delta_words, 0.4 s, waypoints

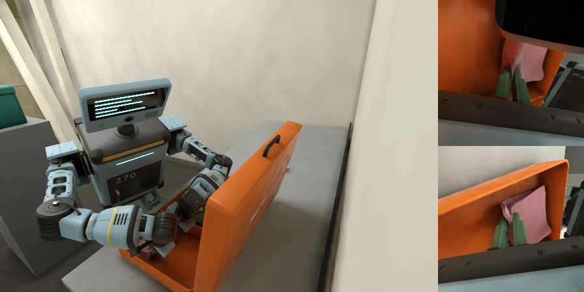R -284 629 573, -44 82 38, -70 -57 43, 8. L -238 627 655, -54 81 21, -70 -57 43, 7. Base. Camera 678, -3 39 92, 100 7 0

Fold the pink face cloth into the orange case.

R right 21 down 7 near 14 tipaway 0 close 3 L right 21 down 8 near 13 close 2 B500500500
